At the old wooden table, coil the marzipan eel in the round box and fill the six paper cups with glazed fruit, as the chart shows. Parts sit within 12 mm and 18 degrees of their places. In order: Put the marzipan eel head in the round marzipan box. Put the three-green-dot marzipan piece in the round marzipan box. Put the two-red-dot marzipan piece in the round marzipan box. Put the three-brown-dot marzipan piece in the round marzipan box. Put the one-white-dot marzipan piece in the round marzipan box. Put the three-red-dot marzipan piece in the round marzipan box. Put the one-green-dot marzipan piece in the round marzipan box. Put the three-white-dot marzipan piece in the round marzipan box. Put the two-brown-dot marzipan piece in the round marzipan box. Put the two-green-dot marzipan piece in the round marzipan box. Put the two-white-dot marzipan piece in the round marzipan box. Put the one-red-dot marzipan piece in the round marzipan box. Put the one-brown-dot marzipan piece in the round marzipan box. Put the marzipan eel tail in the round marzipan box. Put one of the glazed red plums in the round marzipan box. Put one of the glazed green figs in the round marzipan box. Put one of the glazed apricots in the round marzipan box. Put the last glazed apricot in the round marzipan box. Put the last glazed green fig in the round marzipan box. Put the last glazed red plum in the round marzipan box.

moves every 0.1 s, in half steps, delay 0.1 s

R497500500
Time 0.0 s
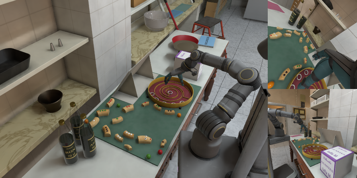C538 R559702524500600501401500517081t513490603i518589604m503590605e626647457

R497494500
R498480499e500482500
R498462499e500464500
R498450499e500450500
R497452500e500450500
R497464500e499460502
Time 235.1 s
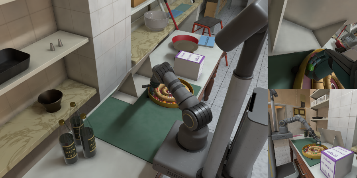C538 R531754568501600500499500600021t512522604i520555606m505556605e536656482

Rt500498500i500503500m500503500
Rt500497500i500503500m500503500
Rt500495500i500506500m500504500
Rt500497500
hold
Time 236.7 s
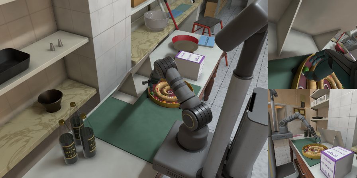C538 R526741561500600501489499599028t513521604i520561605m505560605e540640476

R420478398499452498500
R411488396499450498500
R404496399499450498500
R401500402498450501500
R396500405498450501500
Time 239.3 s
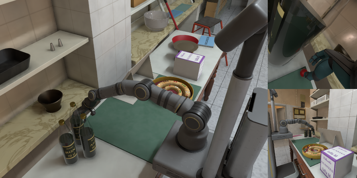C538 R420745488500600500400500498031t513518605i520562606m505561605e512667462

R499532516
R499538513
R500540507
R501536504t500503500i500496500m500497500
R501526502t500506500i500494500m500495500
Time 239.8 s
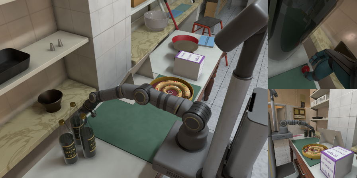C538 R420753490500600499400500498031t513518605i520561606m505561605e511676463

R501516502i500493500m500495500
R500508500t500505500i500493500m500495500
Rt500499500i500498500m500495500
Rt500501499i499497499m500499499
Rt501506499i499496499m500499499
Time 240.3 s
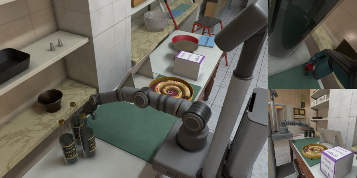C538 R420756491500600500400500498021t513521605i520554606m505555606e511678463

Rt501510498i499496499m500498499
hold
Ri500495499
R501498502m500497499
R501496502
R501490502
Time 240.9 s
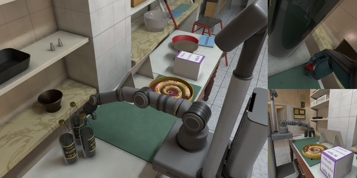C538 R420756491500600500400500498020t513522605i521554606m505555605e511678463

R500476500
R501460502t501509498
R510444507500502500500
R526438515500508500500
R555436531500516500500
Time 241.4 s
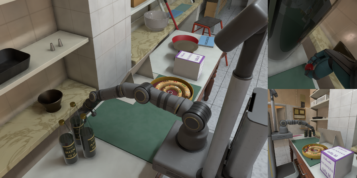C538 R422747492499600500400499500019t513523605i521554606m505555605e513668464

R584440547499526498500
R609452564499534498500
R622466572499538498500
R630482576500540500500
R633494576499542498500
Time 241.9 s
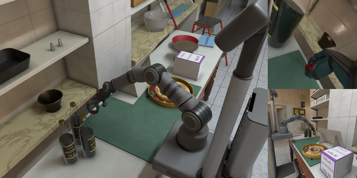C538 R445737505499600500403499524019t513523605i521554606m505555605e527645470

R633500576499542498500
R632500575499542498500
R630500576500542500500
R630500576502540499500
R630500576500540497500
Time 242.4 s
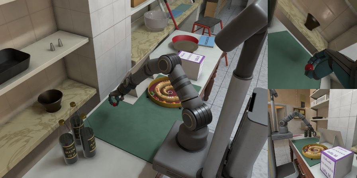C538 R475737522499600500416499555019t513523605i521554606m505555605e542636474

R630500576499540498500
R629500574499542498500
R629498574500542500500
R629498574500542500500
R629500574500540500500
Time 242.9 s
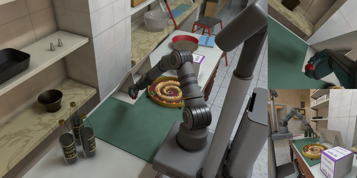C538 R504737539499600500438499579019t513523605i521554606m505555605e555633477

R629500574500540500500
R630500576500540497500i498494498
R629504574502542499500
R629508574502542499500
R629514574500542500500
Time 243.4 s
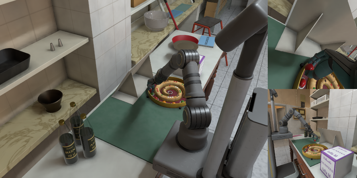C538 R531738554499600500463500593019t513523605i520554606m505555605e561634479

R626518574500540500500
R621520570500538500500
R611522563502536499500
R584518550502528499500
R555512534502518499500
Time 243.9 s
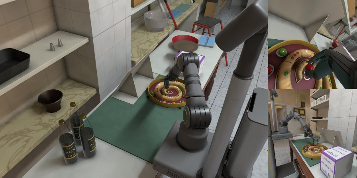C538 R560743571499600500495500600019t513523605i520554606m505555605e564644486

R527506517
hold
hold
hold
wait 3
R496500498500502500500
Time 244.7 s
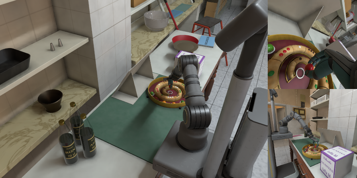C538 R564743573500600501498499600019t513523605i520554606m505555605e564646487

hold
hold
hold
R503512498
R505526496
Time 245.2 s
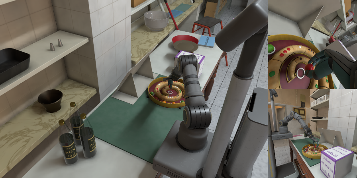C538 R563744573499600501499499600019t513523605i520554606m505555605e564646487

R505538496
R502540499
R500536497
R499530498
R500520500
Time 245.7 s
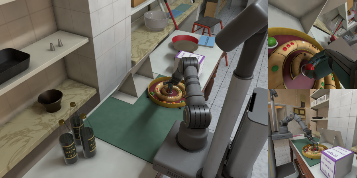C538 R564752572499600500499500600019t513523605i520554606m505555605e566651489

R498514501
hold
hold
hold
Rt500507498i500496499
Rt500502500i500499500m500499500
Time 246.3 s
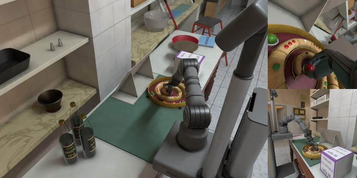C538 R564754572499600501499499600019t513523605i520554606m505555605e567653490

Rt500499500i500501500m500501500
Rt500499500m500502500
Rt500498500i500502500m500502500
Rt500498500i500503500m500503500
Rt500495500i500507500m500505500
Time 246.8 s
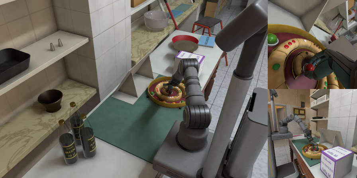C538 R564754572499600501499499600024t512520605i520556606m505557605e567653490

Rt500496500
hold
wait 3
R500498500
R500490500t501500500
R499478498
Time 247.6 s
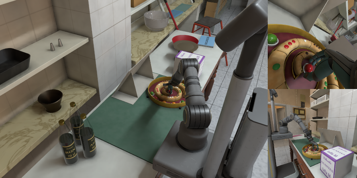C538 R564754572499600501499499600033t512516605i520562606m505562605e567652490

R499460498
R499446498
R498430501
R498420501
R498414501e470454472
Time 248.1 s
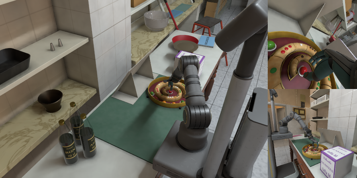C538 R564743572499600501499499600033t513516605i520562606m505562605e564644486

R500414500e471458471
R497420500e475462473
R499430498e482470476
R499446498e489478481
R500464500e493486488
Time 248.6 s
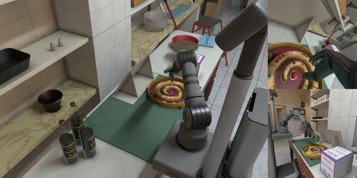C538 R564725572499600501499499600034t513516605i520562606m505562605e559636480

R500480500e496492495
Re499498498
hold
hold
hold
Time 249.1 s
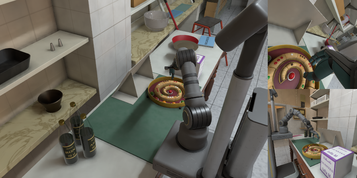C538 R564722572499600501499499600034t513516605i520562606m505562605e559635479

hold
hold
hold
hold
hold
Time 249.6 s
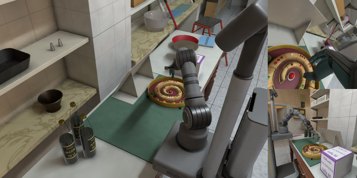C538 R564722572500600501499499600034t513516605i520562606m505562605e559635479

hold
hold
hold
hold
hold
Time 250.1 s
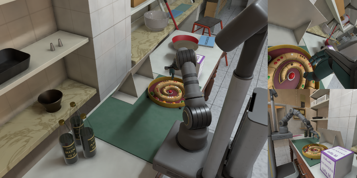C538 R564722572500600501499499600034t513516605i520562606m505562605e559635479

done
